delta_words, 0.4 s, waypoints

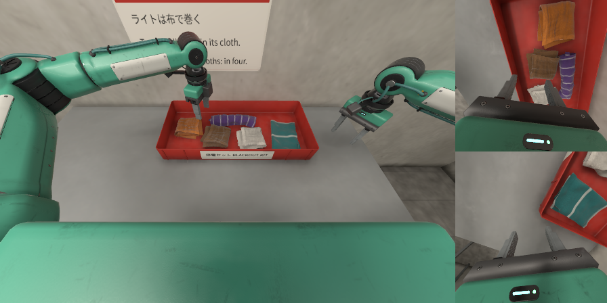R 414 408 358, 0 100 -1, -57 1 82, 60. L -98 392 468, 0 100 1, 33 -1 94, 60. Base. Head 0 55. Camera 627, 0 82 57, 100 0 0

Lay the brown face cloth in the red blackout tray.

R right 0 tipaway 0 L left 147 up 8 near 54 ccw 26 B500500500
